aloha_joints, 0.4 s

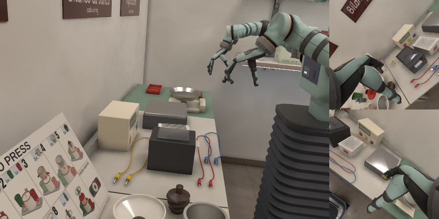R joints 86 83 -77 118 111 -75 83, 439 -231 303, -30 21 -93, 95 0 -31, 81, tips 13 -10 103, 18 89 104, 3 90 105. L joints 27 87 2 120 108 -99 68, 430 369 381, 0 0 -100, -100 0 0, 75, tips 13 10 103, 16 -89 104, 4 -66 102. Torso joints 306. Base. Camera 591 1316 574, 7 -95 -31, -99 -10 8
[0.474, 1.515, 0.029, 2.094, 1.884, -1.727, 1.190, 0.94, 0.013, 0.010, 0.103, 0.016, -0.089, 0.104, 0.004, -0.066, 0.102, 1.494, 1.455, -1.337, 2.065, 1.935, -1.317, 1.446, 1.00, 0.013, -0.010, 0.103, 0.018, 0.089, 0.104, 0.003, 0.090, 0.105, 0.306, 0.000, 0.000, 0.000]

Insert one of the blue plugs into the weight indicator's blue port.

[0.475, 1.516, 0.029, 2.095, 1.884, -1.727, 1.191, 0.75, 0.013, 0.010, 0.103, 0.014, -0.089, 0.104, 0.004, -0.036, 0.066, 1.494, 1.455, -1.337, 2.065, 1.935, -1.317, 1.445, 1.00, 0.013, -0.010, 0.103, 0.018, 0.089, 0.104, 0.003, 0.090, 0.105, 0.306, 0.000, 0.000, 0.000]
